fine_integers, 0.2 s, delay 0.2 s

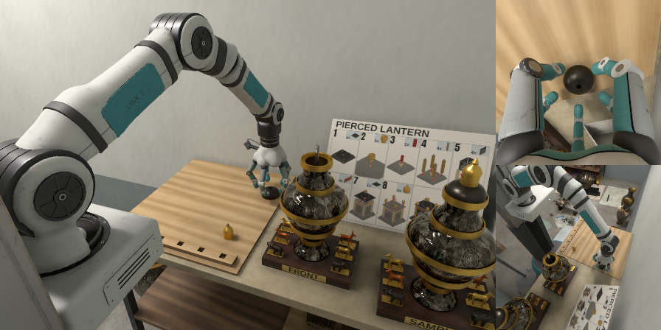R 696 -121 50, -1 0 -100, 24 -97 0, 75, tips 0 -46 146, 44 -14 147, 27 37 146, -26 37 146, -44 -14 147. Base. Camera -187 -435 641, 80 36 -48, 38 -92 -5
69576,-12139,4960,31186,3775,-112,7536,0,-4566,14650,4380,-1432,14669,2656,3727,14637,-2649,3713,14623,-4374,-1433,14654,0,0,0

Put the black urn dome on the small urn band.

69724,-12131,2517,31187,3779,-65,7598,0,-4645,14700,4429,-1427,14657,2676,3732,14617,-2705,3686,14604,-4410,-1442,14666,-13,15,-1
